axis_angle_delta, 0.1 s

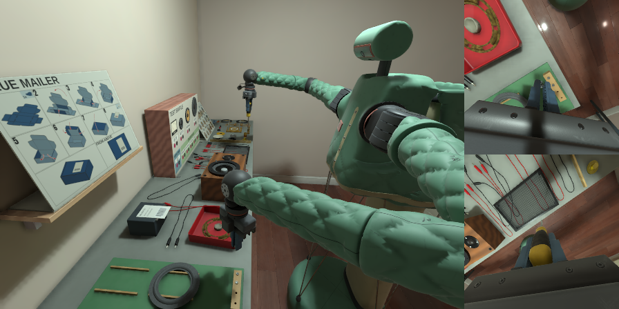R 590 -531 1138, 0 1 -100, -33 -94 -1, 29. L 550 443 922, 0 0 -100, -74 67 0, 7. Base. Camera 495 952 1443, 13 -91 -40, -99 -14 1

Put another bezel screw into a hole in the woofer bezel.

right position: 0.0 0.0 0.0; rotation: 0.94 -0.32 -0.11 0.1; gripper: 1.9
left position: 0.7 -5.0 1.4; rotation: -1.00 0.09 -0.04 0.2; gripper: 0.0
base: 0.0 0.0 0.0
